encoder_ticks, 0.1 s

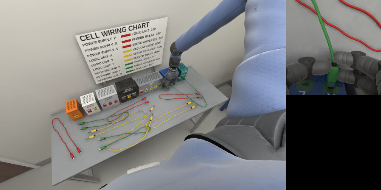R joints -65 132 17 99 -36 11 41, 663 -556 47, -6 2 -100, -6 100 2, 4, tips 0 -15 157, 15 9 160, -15 15 160. Torso joints 839. Base. Head -26 52. Camera 125 -42 828, 56 -27 -79, -44 -90 0
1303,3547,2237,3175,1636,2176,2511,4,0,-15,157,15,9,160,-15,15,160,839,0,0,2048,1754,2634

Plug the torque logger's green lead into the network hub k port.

1309,3541,2232,3189,1634,2167,2512,0,0,2,146,15,-7,150,-15,-1,151,839,0,0,2048,1753,2634
